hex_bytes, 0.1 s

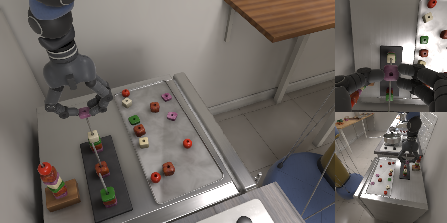R -222 516 467, 0 100 0, 94 0 34, 23, tips 0 -24 159, 15 21 160, -15 21 161. Camera 1548, -1 74 67, 100 1 0

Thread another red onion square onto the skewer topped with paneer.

801803839800800800F2A800800800800800800800800800
